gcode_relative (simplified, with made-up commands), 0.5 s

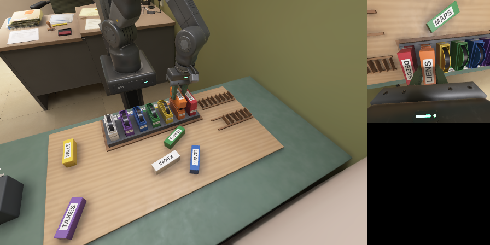R 450 133 131, -6 -13 -99, 2 -99 13, 31. Base. Camera 942 -90 575, -59 31 -75, 42 91 4

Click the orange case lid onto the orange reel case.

G91 G1 X-1.7 Y0.1 Z-16.2 A-0.5 B0.1 C0.5 S20.9
